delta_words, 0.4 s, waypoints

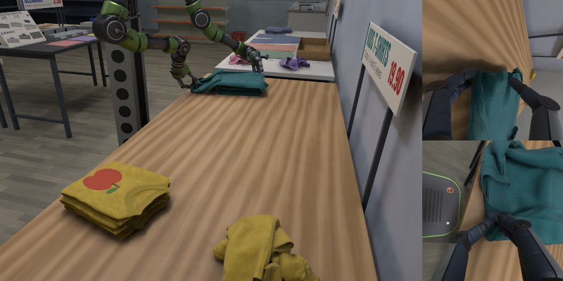R -92 474 1549, 48 80 36, 83 -55 9, 0, tips 0 -2 143, 12 -2 144, -12 8 147. L 272 441 1683, 23 57 -79, -1 -81 -59, 62, tips 0 38 146, 12 -36 147, -12 -47 146. Base. Camera 504, 0 45 89, 100 0 0

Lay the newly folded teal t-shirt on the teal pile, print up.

R right 0t500529479i500481488m500472484 L up 8 away 9 tipaway 0 close 11t500492500i500508500m500500500 B500500500
